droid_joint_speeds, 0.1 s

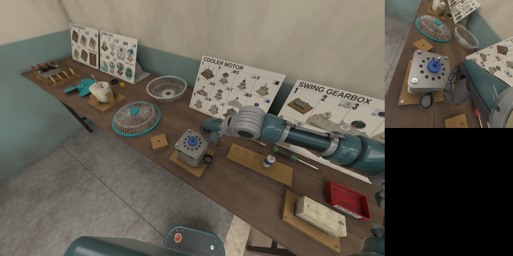R joints 81 45 -89 123 62 -54 43, 452 20 112, -6 12 -99, 72 70 4, 0, tips 18 36 104, 19 59 106, 7 43 71, -10 41 63, -21 40 57. Torso joints 646. Base. Camera 129 13 564, 63 13 -76, 20 -98 0

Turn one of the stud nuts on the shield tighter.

[0.00, 0.00, 0.00, 0.00, 0.00, 0.00, 0.00, 1.00, 0.011, 0.073, -0.057, 0.016, -0.061, -0.050, 0.000, -0.002, -0.017, 0.000, -0.006, -0.012, 0.000, 0.000, 0.000, 0.000, 0.000, 0.000, 0.00]
